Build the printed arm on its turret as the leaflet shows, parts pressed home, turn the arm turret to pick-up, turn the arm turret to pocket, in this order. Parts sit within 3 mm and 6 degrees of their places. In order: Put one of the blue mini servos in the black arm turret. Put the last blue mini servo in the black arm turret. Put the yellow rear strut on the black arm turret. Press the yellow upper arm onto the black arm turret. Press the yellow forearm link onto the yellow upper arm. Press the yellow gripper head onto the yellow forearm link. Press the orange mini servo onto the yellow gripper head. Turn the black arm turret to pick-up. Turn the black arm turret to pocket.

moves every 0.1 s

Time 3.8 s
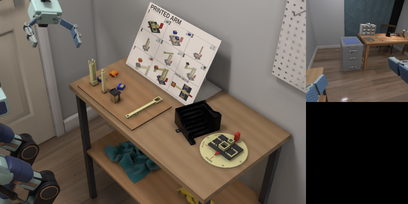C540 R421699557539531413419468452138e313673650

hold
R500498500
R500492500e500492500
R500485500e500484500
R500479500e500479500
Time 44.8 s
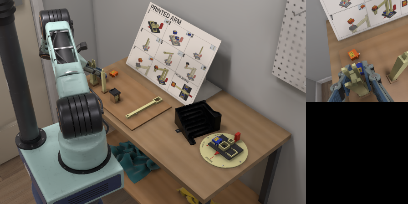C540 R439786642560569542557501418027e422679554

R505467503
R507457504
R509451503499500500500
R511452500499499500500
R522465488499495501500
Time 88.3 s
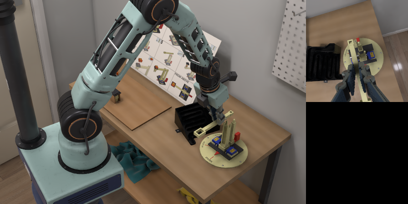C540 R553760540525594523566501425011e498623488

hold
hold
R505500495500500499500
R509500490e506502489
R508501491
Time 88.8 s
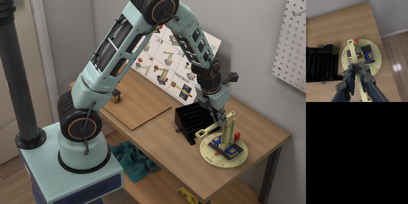C540 R555760538526594522566500425011e499624486

R505503494
R502504498
R501504499
R500504499e504502498
R500504500
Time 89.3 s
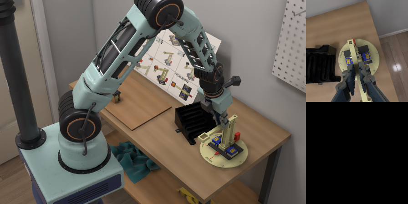C540 R557762536526594523566500425011e502625485

R500505500
R500507500
R500507500
R500507500e505504501
R500506500e505504500
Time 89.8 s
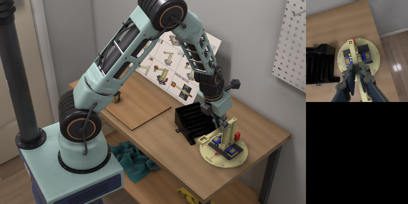C540 R557765536526594522566500425011e504627486

R500505500e504503501
R500505500
hold
hold
R500509500
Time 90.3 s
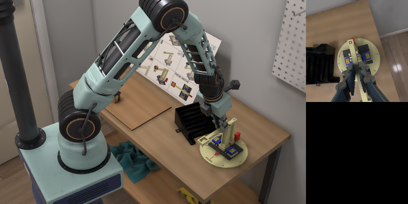C540 R557765536526594523566500425011e505627485

R500512500
R500515500
R500516501
hold
hold
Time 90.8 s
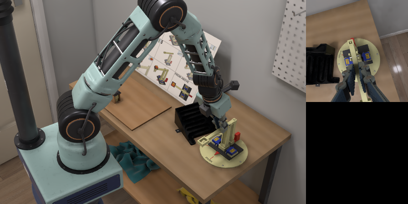C540 R557766536527593523566499425011e504627487

R500510501e506505498
R500504501e504503493
R500500501e502501493
R500497501e501499495
Re500498497
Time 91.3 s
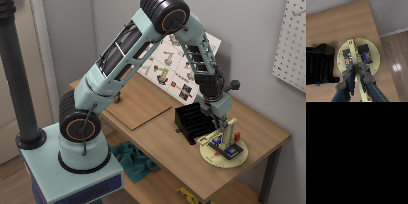C540 R557765536526594522566499425011e505627484

hold
hold
R500497501500499500540
R500497500500499500540
R499499499500500500540
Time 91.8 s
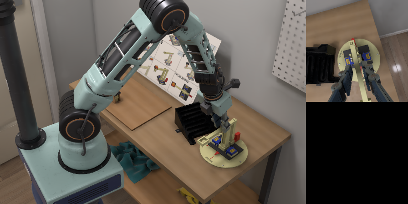C540 R557764536526594523567499426031e505627484

R499501499500500500533
hold
hold
hold
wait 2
Re505502492
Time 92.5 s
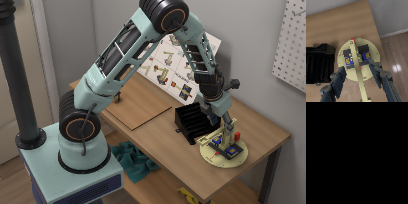C540 R557765536526594523567499426058e505627484

hold
R500500500500500501500e509505485
Re511506481
R500495499e507504480
R499484499e497497480
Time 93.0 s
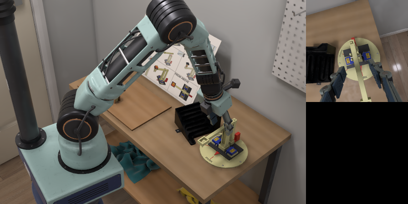C540 R557764536525594522567500426058e509629476

R494474501501500499500e487489483
R484471507502500499500e478483493
R472478514502500498500e471480507
R462492522502500497500e469482525
R457502525503500497500e472486535
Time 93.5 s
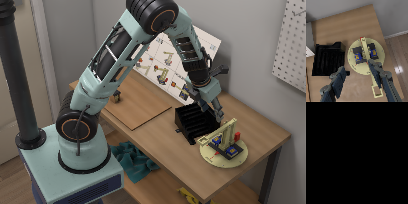C540 R545753541529592525567499425058e496620476

R459507523503500497500e475490535
R463508520502500498500
R462508520502500498500
R459509523503500497500
R454510527504500496500
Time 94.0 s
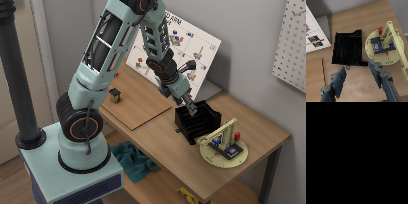C540 R524757553534589530567499426058e489618490

R454510528504500496500
R454510528504500497500
R453510527504500497500
R453510527503500496500
R453510527503500496500
